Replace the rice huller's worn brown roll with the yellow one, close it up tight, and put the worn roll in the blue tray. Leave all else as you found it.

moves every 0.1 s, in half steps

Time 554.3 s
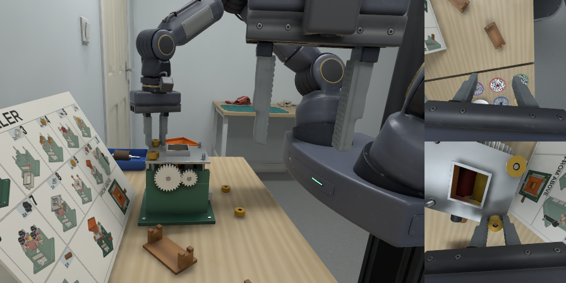C516 R467549414500600500409500459024e513449462 L520516310500600500599500488060e591426320

R502498504500616500500
R502498504500612500500
R502498504500610500500
R504498504500612500500
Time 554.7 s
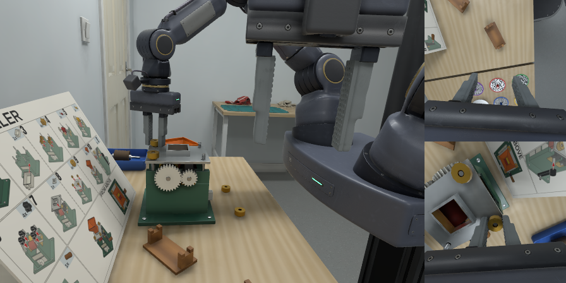C516 R467550414500600500408500540024e515446456 L520516310500600500599500488060e591426320

R504498504500614500500
R504498504500614500500
R504498504500614498500
R504498504500614498500
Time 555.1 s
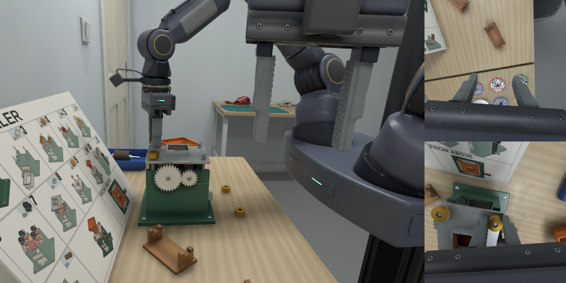C516 R467550414500600500468500595024e518443450 L520516310500600500599500488060e591426320

R504498504500612498500
R504498502500612500500
R506498502500612500500
R506498502500612500500
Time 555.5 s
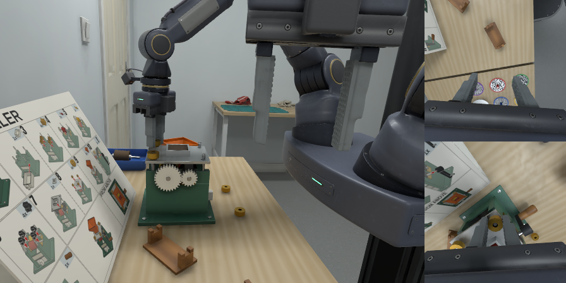C516 R467550414500600500550500587024e521441442 L520516310500600500599500488060e591426320

R504498502500612500500
R504498502500612500500
R504498502500614500500
R504498502498612500500
